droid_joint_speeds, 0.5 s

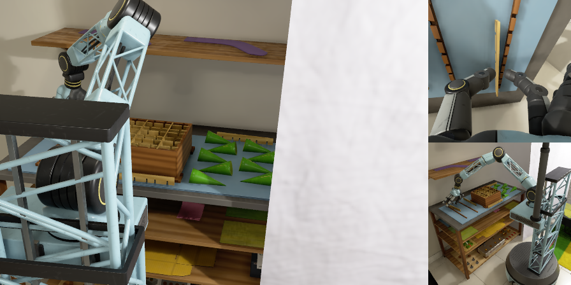R joints 7 55 47 86 -45 43 -39, 817 345 88, 19 21 -96, -4 98 21, 15, tips 0 -20 176, 30 124 157, 0 18 178, -30 124 157. Torso joints 457. Base. Camera -720 -345 781, 90 7 -43, 9 -99 4

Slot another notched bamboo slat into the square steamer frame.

[-0.02, 0.01, -0.01, -0.01, -0.01, 0.00, -0.02, 0.90, 0.000, 0.000, 0.000, 0.000, 0.000, 0.000, 0.000, 0.000, 0.000, 0.000, 0.000, 0.000, 0.000, 0.000, 0.000, 0.000]
